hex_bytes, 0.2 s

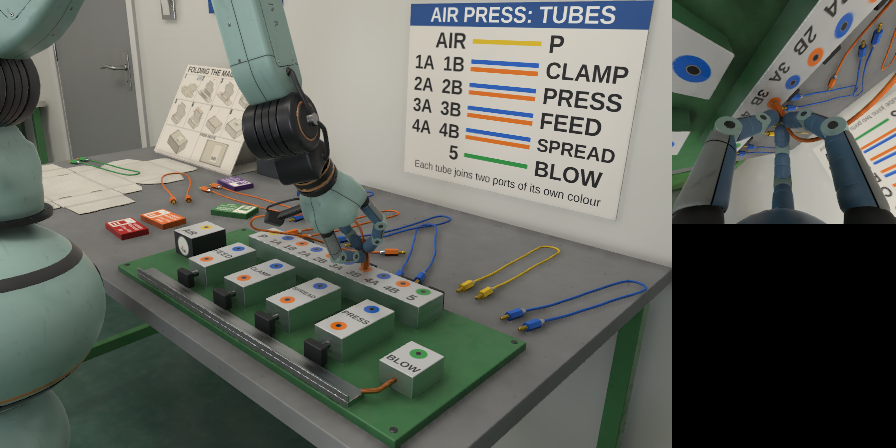R 41 330 819, 43 80 42, 42 -59 69, 6, tips 0 -15 146, 9 2 142, -8 2 142. Base. Camera 406, 0 34 94, 100 0 0

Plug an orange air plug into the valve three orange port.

7FC801810800800800FAB800800800800800800800800800800800800
